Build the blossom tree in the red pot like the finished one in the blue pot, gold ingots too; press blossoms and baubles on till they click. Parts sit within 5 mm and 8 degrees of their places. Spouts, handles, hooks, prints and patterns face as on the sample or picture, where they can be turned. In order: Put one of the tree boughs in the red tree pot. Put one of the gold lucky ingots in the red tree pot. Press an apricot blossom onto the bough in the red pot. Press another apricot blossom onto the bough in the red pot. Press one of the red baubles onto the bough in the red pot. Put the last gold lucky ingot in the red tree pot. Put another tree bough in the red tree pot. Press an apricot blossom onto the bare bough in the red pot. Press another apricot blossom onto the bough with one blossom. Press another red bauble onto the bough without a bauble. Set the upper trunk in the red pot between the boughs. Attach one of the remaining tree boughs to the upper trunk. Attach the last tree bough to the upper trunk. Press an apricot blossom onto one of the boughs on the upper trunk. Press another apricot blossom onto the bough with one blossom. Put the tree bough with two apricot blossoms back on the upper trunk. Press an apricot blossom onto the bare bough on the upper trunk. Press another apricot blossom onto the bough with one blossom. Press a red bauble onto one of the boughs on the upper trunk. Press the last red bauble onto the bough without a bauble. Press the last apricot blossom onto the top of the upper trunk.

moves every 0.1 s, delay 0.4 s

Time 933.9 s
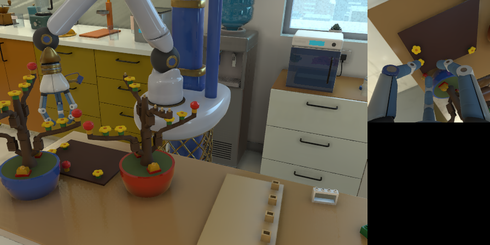C525 R401615499510598483529480406038t500473646i523514647m477513647e451505546

R493513496
R498508498
R500504499500500501500
hold
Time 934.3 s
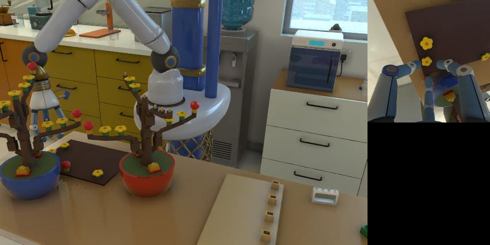C525 R393628496513597480546477415038t500473646i523514647m477513647e438513543

hold
hold
hold
R501505499
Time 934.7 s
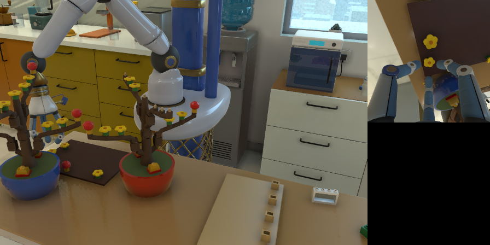C525 R392631495512597479548476416038t500473646i523514647m477513647e435516542

R502511497500499499500
R502515496
R502515497
R502511498
R501507498
R501504499
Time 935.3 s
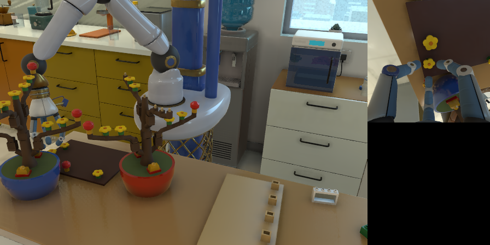C525 R392634495513597479549476416038t500473646i523514647m477513647e433517541

hold
hold
Rt500502500i497498500m502499500
Rt500504500i495497500m504498500
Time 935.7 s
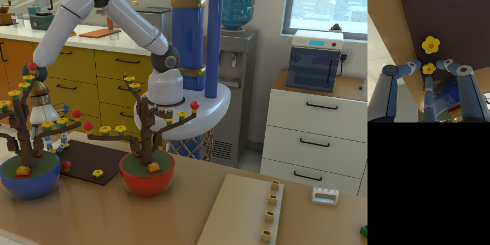C525 R393639493513597479549476416038t500473646i523514647m477513647e431520540

R500499501500500501500t500504500i495497500
Rt500504500i495497500m504498500
R500500500t500504500m504497500
R499499500t500502500i499499499
R499495501t500509496i487492493m512493494
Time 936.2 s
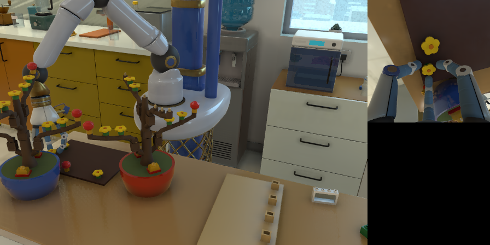C525 R393639493513597479549476416034t500475646i521513647m478513647e431520540

R500491502t500518491i476486485m522487486
R505486506501503500500t500516492i479488488m520489488
R510481509501506500500t500513494i483490490m516492491
R518472507501509500500i483490491m515492492
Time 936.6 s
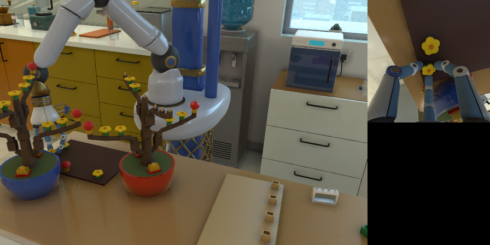C525 R393639494512597479549476416027t500478647i518511647m481511647e431519540

R525465501501511500500i483489491
R530462493502512501500t500514494i482488490m516491491
R530461486502513501500t500516492i480487488m519490489
R530461480501513500500t500518491i477486486m521489487
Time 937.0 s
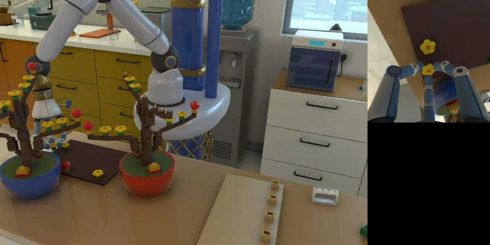C525 R395633496511597480545477414023t500479646i517510646m483509646e436515542

R529463477501511500500i476485485m522488487
R529464476501510500500
R530464475500509500500t500519491
R530465474500508500500
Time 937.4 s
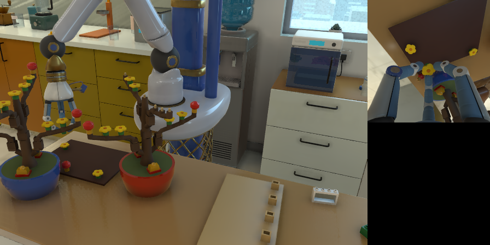C525 R406617494505598480529479407023t500479646i517510646m483509646e453504546

R529466473500507500500
R530467472500506499500
R531468472500505499500
R532469472500504500500
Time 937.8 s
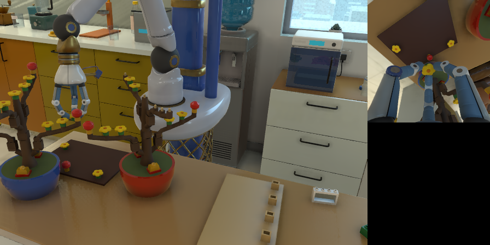C525 R419601484501598480514480403023t500479646i517510646m484509645e466499549

R534471472500504500500
R536474472500503500500
R538477472499503499500
R541481472499502499500t500518491i477485486m521489488
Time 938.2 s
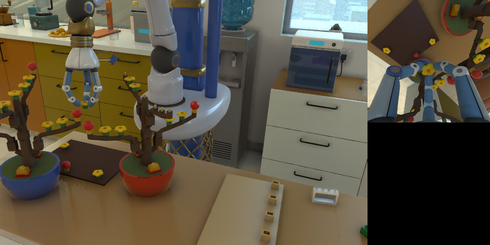C525 R432586472499598481505481402023t500479646i517510646m484509645e473498550

R543484473500501500500
R544488474500501500500
R544491475
R542493478499501499500
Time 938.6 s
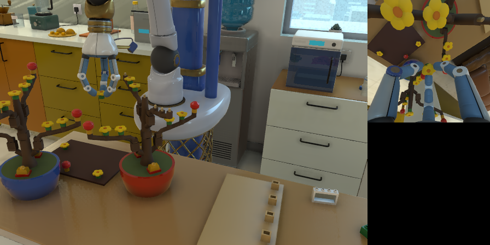C525 R448575460497598481499481402023t500479646i517510646m484509645e475498548

R540495480
R533496484500501500500
R526498487
R515502493
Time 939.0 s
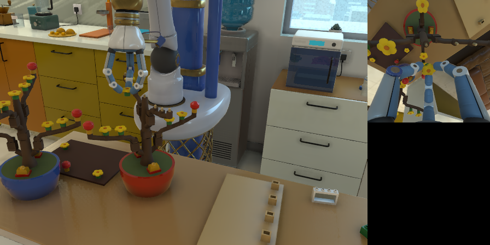C525 R467569449497598481498481402023t500479646i517510646m484509645e477500541

R505505497
R501504499499500499500
hold
hold
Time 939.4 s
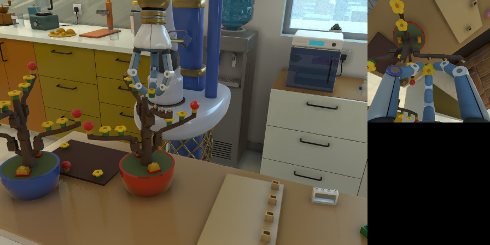C525 R482567441496598481496481402023t500479646i517510646m484509645e480502535

hold
hold
R499503499504501501500t500524486i471481478m527485482
R498507497507501502500t500525485i470480476m528484480
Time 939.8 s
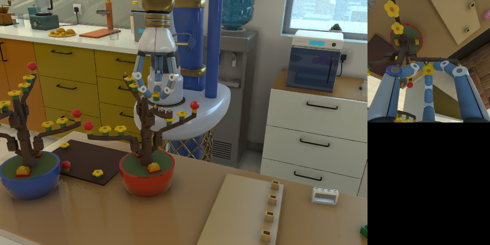C525 R484569440497598480496480402023t500479646i517510646m484509645e480502534

R498508496506501502500t500526485m529484480
R499506499504501501500i469480476
R500506501
R500507500
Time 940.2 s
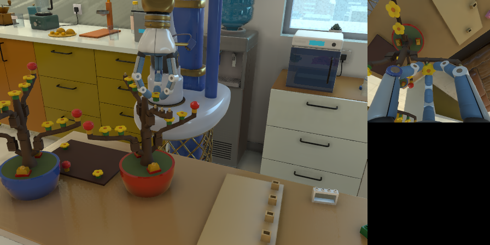C525 R484570440496599484495484401023t500480646i517510646m484509645e480503533

R500508499
R501510499
R501511499
R500512499
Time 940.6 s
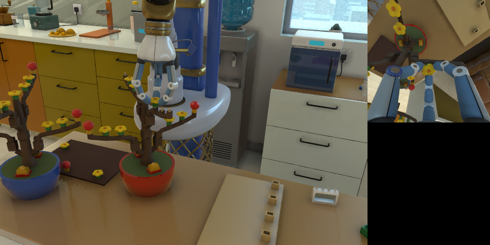C525 R483573440495599489495489401022t500480645i517510646m484509645e480505528

R500513499
R500514498t500523487i468480476m529482478
R500514498
R500513498
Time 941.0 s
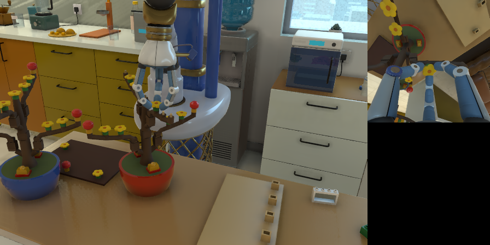C525 R484575439495599489495488401022t500481645i517511646m485511645e480505527

R500505498
R500498498
R500498498
R500499499
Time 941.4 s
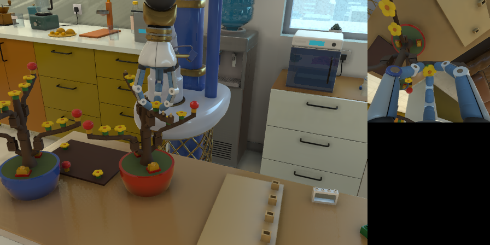C525 R484576439495599488495488401022t500481644i517511646m485511644e480506527

hold
hold
Rt500513494i483489490m516491491
Rt500501500i499500500m501500500
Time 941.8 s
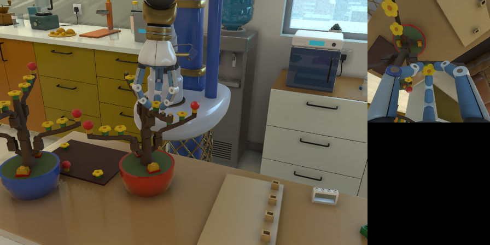C525 R484575439495599489495489401022t500480645i517511646m484510645e480506527

Rt500499500i501500500m499500500
Rt500499500i501501500m499500500
R500500500t500498499i501500499m499500499
Rt500498500i501501500m499501500
Rt500490501i510505500m491505501
Rt500488501m489506501
Rt500491501
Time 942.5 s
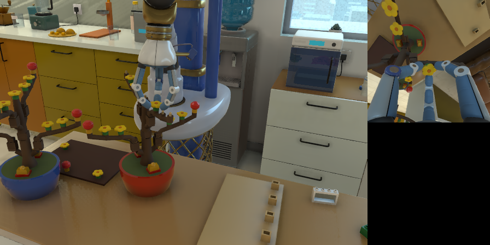C525 R484575439495599489495489401028t500478645i519512646m482511645e480506527

hold
hold
hold
hold
hold
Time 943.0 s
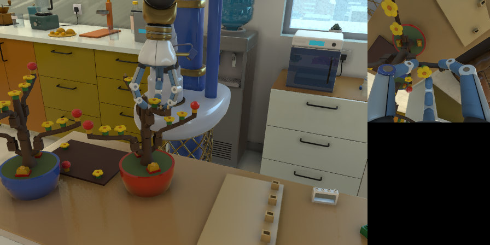C525 R484575439495599489495489401048t500467646i528516646m473516646e480506527

hold
hold
R500497500
R500493501
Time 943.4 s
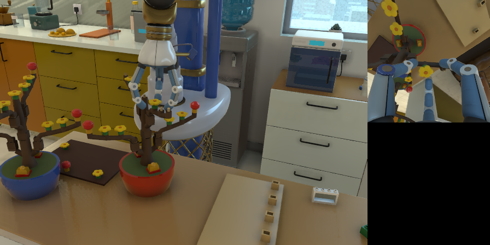C525 R484575439495599489495489401051t500466646i529517646m471517646e480506527

R500487502
R499481504500501500500
R491480507500502500500
R479483511500504500500
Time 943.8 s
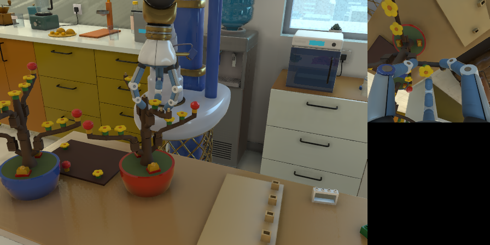C525 R484574439495599489495489401051t500466646i529517646m471517646e480506527

R468491517500507499500
R460499522500509499500
R457507526501510500500
R458514528501510500500
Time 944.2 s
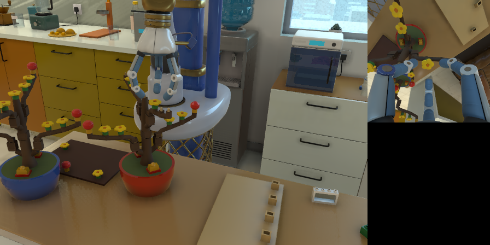C525 R482567440494599489493489401051t500466646i529517646m471517646e480505529

R459518528501511499500
R460521528500512499500
R462523528500513500500
R463524528501514500500
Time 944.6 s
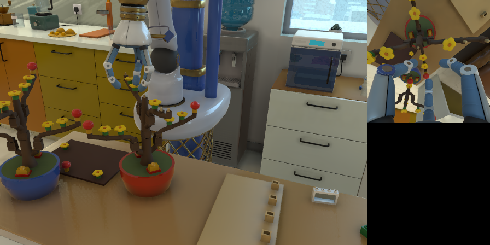C525 R466566449494599490481489402051t500466646i529517646m471517646e477501537

R463525528501514500500
R465527527501515499500
R466530527500516499500
R468532527500516500500
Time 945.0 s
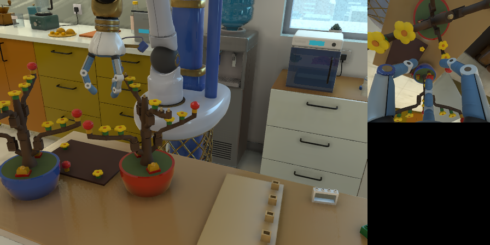C525 R449576461494599491464489407051t500466646i529517646m471517646e475499544

R470533527500516500500
R471534527500517500500
R471534526500517500500
R472535527500516500500
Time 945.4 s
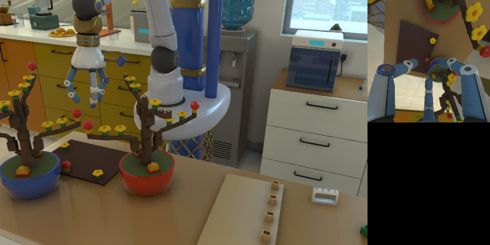C525 R433588473494600493444491418051t500466646i529517646m471517646e473499546

R473536527500516500500
R474537527500517500500
R475535525500516500500
R476533524500515501500
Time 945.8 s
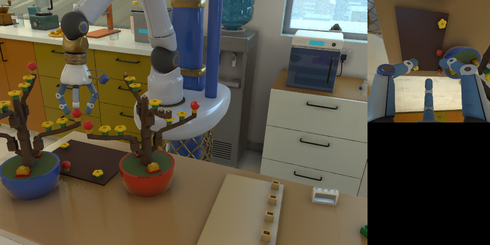C525 R420603485493600495425491435051t500466646i529517646m471517646e468500544

R480530521500513501500
R484524517500509500500
R489517512500506500500
R494512506
